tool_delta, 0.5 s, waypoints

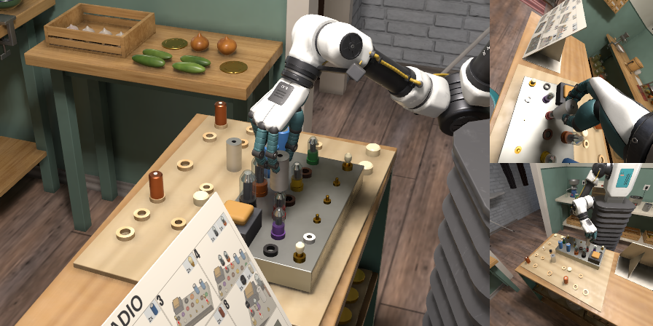R 60 693 1107, 0 100 0, -70 0 -71, 25, tips 15 26 124, 24 66 126, 6 66 125, -10 43 56, -22 42 51. Base. Camera 882, 0 53 85, 100 0 0

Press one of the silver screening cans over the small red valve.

R499498523496504500485t503529490i498485495m499487495r500499500l501499501 B500500500
